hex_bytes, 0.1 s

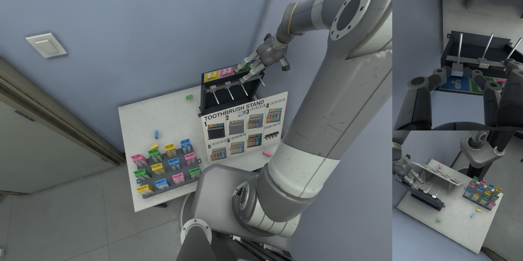R 301 596 612, -6 97 24, -92 4 -39, 24, tips 0 -26 176, 30 108 169, 0 22 178, -30 109 169. Base. Head 14 64. Camera 881, 0 90 43, 100 0 0

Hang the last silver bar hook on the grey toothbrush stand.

80880181D7F783783AEFB800800800800800800800800800800800800800800800800800
